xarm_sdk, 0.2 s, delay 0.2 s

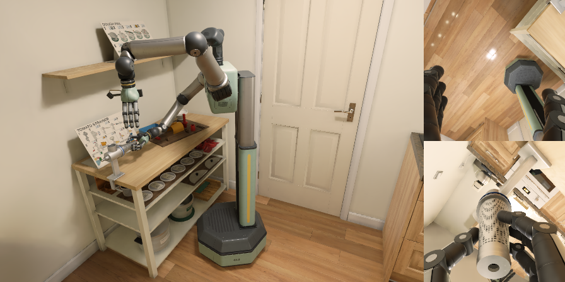R 653 0 149, 57 82 1, -58 41 -70, 35, tips 0 -27 144, 23 13 147, 0 25 146, -23 13 146. L 496 460 488, 0 0 -100, 0 -100 0, 126, tips 0 76 145, 23 -74 147, 0 -74 147, -23 -74 147. Base. Camera 237 1621 886, -7 -90 -42, -99 10 -5
right.set_servo_cartesian([653.3, -0.2, 149.4, -89.5, 45.4, -34.3])
right.set_gripper_position(234)
right.move_thumb(0.0, -27.1, 144.1)
right.move_index(23.0, 12.7, 146.6)
right.move_middle(0.0, 25.3, 146.0)
right.move_ring(-23.0, 12.7, 146.2)
left.set_servo_cartesian([496.5, 460.3, 488.4, 179.9, 0.1, 0.0])
left.set_gripper_position(850)
left.move_thumb(0.0, 75.7, 144.9)
left.move_index(23.0, -74.1, 146.5)
left.move_middle(0.0, -74.1, 146.5)
left.move_ring(-23.0, -74.1, 146.5)
base.move(0.0, 0.0, 0.0)

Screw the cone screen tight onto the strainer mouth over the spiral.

right.set_servo_cartesian([653.0, 0.3, 150.0, -87.2, 82.3, -32.0])
right.set_gripper_position(135)
right.move_thumb(0.0, -2.1, 134.4)
right.move_index(23.0, -1.8, 139.9)
right.move_middle(0.0, 11.1, 142.2)
right.move_ring(-23.0, -0.6, 140.5)
left.set_servo_cartesian([496.5, 460.1, 488.5, 179.9, 0.1, 0.0])
base.move(-0.2, -0.1, 0.0)
